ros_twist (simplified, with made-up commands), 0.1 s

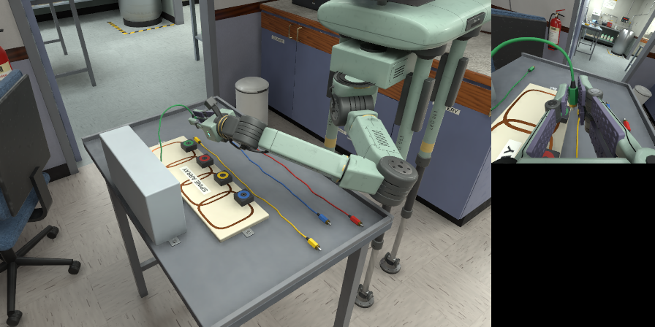R 642 -252 982, -3 -97 -25, -97 -3 23, 13. Base. Camera 1191 581 1531, -54 -61 -59, -74 67 -2

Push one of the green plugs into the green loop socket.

twist: {linear: {x: -0.010, y: -0.062, z: -0.058}, angular: {x: -0.19, y: -0.27, z: 0.60}}
gripper: {position: 0.000}
cmd_vel: {linear: {x: 0.000, y: 0.000}, angular: {z: 0.00}}
